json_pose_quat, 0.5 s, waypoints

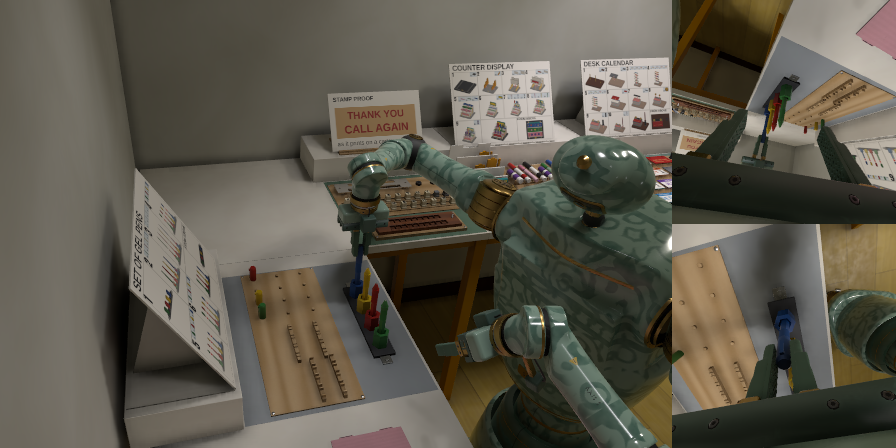R 351 -404 141, 1 0 -100, -97 24 -1, 15. L 385 -7 196, -2 -71 -71, 100 -2 0, 80. Base. Camera 990 510 901, -45 -72 -53, -87 50 5
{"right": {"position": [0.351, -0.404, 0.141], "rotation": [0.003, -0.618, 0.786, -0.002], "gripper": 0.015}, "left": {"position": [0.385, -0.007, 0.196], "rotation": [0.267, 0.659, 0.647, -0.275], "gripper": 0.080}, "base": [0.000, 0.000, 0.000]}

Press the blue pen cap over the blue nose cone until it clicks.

{"right": {"position": [0.351, -0.405, 0.146], "gripper": 0.000}, "left": {"position": [0.385, -0.007, 0.197]}}
